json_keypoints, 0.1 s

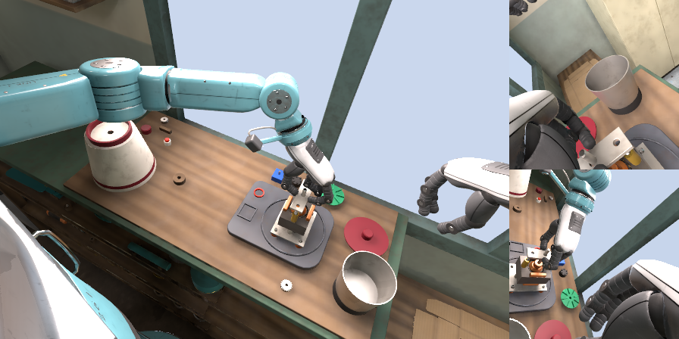R 527 -320 296, 0 0 -100, 55 83 0, 17, tips 15 31 124, 24 62 126, 7 63 125. L 522 -117 152, -12 2 -99, -21 98 5, 12, tips 17 -28 107, 18 -64 108, 6 -45 63. Base. Camera 165 -236 657, 53 37 -76, 63 -78 7
{"right": {"points": [527.5, -319.8, 415.8, 516.9, -335.0, 295.8, 537.1, -304.6, 295.8], "thumb": [15.4, 31.0, 124.4], "index": [23.7, 62.4, 125.6], "middle": [6.5, 62.7, 125.2]}, "left": {"points": [536.2, -119.6, 271.1, 518.3, -101.6, 152.8, 525.0, -132.7, 151.3], "thumb": [17.3, -27.8, 107.3], "index": [17.5, -64.2, 108.1], "middle": [6.2, -45.1, 62.6]}, "base": [0.0, 0.0, 0.000]}

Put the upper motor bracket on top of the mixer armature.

{"right": {"points": [527.3, -319.6, 415.7, 516.6, -334.9, 295.7, 537.0, -304.2, 295.6], "thumb": [15.5, 30.7, 124.5], "index": [24.0, 62.0, 125.5], "middle": [6.5, 62.9, 125.3]}, "left": {"points": [535.1, -120.4, 260.6, 519.1, -107.4, 142.0, 523.4, -126.9, 141.0], "thumb": [17.5, -37.9, 103.0], "index": [19.1, -54.3, 103.2], "middle": [6.2, -45.1, 62.5]}, "base": [0.2, -0.1, 0.000]}
